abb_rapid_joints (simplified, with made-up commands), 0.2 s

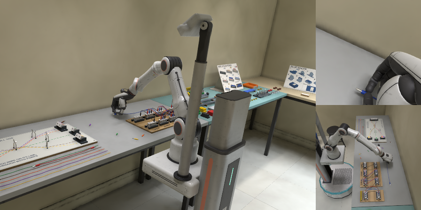R joints 18 32 94 33 27 -47, 749 -127 21, 2 17 -98, 99 -11 0, 0, tips 24 54 155, 26 76 157, 9 62 95, -14 58 84, -30 58 76. Torso joints 414. Base. Camera -766 1263 785, 61 -73 -31, -74 -66 12
MoveAbsJ [17.9,31.9,94.0,32.8,27.3,-47.4], v10, fine, tool0;
g_MoveTo 0.0;
Set_thumb [24.4,54.3,154.6];
Set_index [26.3,76.1,156.8];
Set_middle [9.2,61.8,95.0];
Set_ring [-14.2,58.4,84.2];
Set_little [-30.5,57.8,76.1];
Set_torso [413.9];
Set_base [0.0,0.0,0.0];

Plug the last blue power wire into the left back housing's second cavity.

MoveAbsJ [18.1,31.4,93.7,31.2,28.0,-46.4], v40, fine, tool0;
Set_thumb [25.1,59.5,152.3];
Set_index [26.9,71.0,153.9];
Set_middle [9.2,62.3,91.4];
Set_ring [-14.3,59.3,81.1];
Set_little [-30.1,58.7,73.5];
